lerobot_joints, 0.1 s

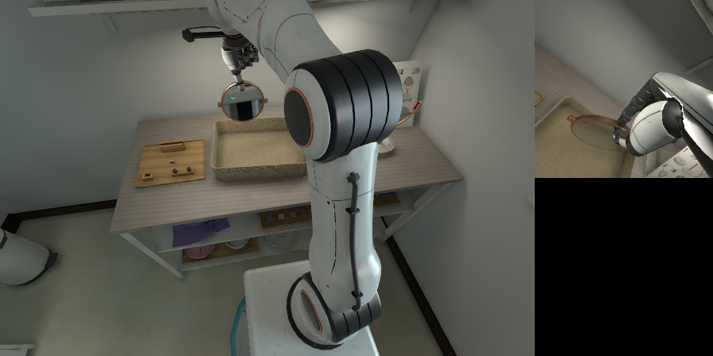R joints -14 18 78 -34 60 4, 736 120 1112, -2 -12 -99, 100 -3 -2, 0, tips 21 50 176, 24 77 178, 9 64 89, -15 61 79, -31 59 72. Torso joints 468. Base. Camera 15 145 1526, 59 -10 -80, -16 -99 0
{"j1.pos": -13.6, "j2.pos": 18.5, "j3.pos": 77.6, "j4.pos": -34.4, "j5.pos": 60.0, "j6.pos": 4.2, "grip.pos": 0, "thumb_x.pos": 21.5, "thumb_y.pos": 49.9, "thumb_z.pos": 176.0, "index_x.pos": 23.5, "index_y.pos": 76.9, "index_z.pos": 178.1, "middle_x.pos": 9.2, "middle_y.pos": 64.2, "middle_z.pos": 88.9, "ring_x.pos": -14.7, "ring_y.pos": 60.7, "ring_z.pos": 79.3, "little_x.pos": -31.2, "little_y.pos": 59.4, "little_z.pos": 72.4, "t1.pos": 468.1, "forward.pos": 0.0, "left.pos": 0.0, "turn_left.pos": 0.0}

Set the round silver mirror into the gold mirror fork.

{"j1.pos": -8.4, "j2.pos": 16.2, "j3.pos": 78.4, "j4.pos": -31.0, "j5.pos": 61.3, "j6.pos": -3.0, "grip.pos": 0, "thumb_x.pos": 23.5, "thumb_y.pos": 70.4, "thumb_z.pos": 169.2, "index_x.pos": 27.1, "index_y.pos": 55.4, "index_z.pos": 169.4, "middle_x.pos": 9.1, "middle_y.pos": 63.4, "middle_z.pos": 89.1, "ring_x.pos": -15.0, "ring_y.pos": 60.8, "ring_z.pos": 79.3, "little_x.pos": -30.3, "little_y.pos": 58.9, "little_z.pos": 73.0, "t1.pos": 468.1, "forward.pos": -0.2, "left.pos": 0.0, "turn_left.pos": 0.0}
